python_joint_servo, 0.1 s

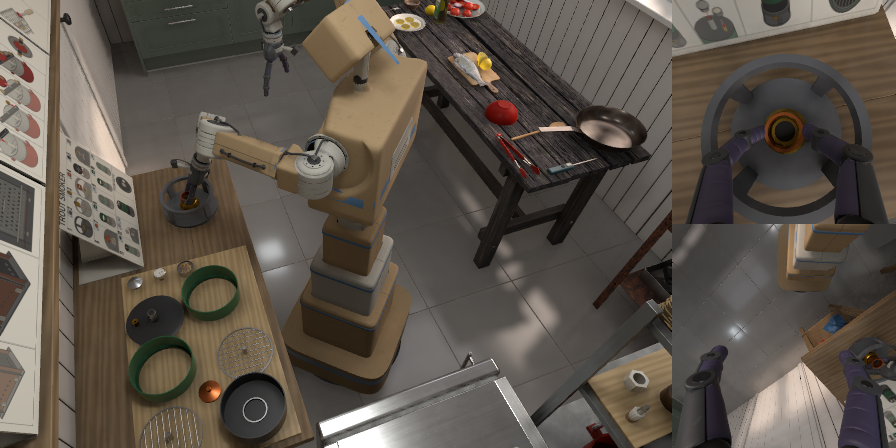R joints 133 18 -106 97 -84 40 75, 371 -176 1237, 0 0 -100, 0 100 0, 126, tips 0 -74 146, 0 74 147. L joints 93 1 -125 65 -64 -10 -79, 540 198 967, 38 25 -89, 54 -84 -1, 38, tips 0 28 145, 0 -27 146. Torso joints 625. Base. Camera -332 1029 2148, 24 -60 -77, -92 -39 2
right.servo_j([2.316, 0.311, -1.853, 1.685, -1.471, 0.690, 1.305])
right.gripper.move(0.126)
right.move_thumb(0.000, -0.074, 0.146)
right.move_index(0.000, 0.074, 0.147)
left.servo_j([1.623, 0.009, -2.187, 1.128, -1.115, -0.174, -1.385])
left.gripper.move(0.038)
left.move_thumb(0.000, 0.028, 0.145)
left.move_index(0.000, -0.027, 0.146)
torso.move(0.625)
base.move(0.000, 0.000, 0.000)

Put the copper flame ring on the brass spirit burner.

left.servo_j([1.604, 0.002, -2.194, 1.109, -1.100, -0.181, -1.391])
left.gripper.move(0.023)
left.move_thumb(0.000, 0.015, 0.142)
left.move_index(0.000, -0.009, 0.140)
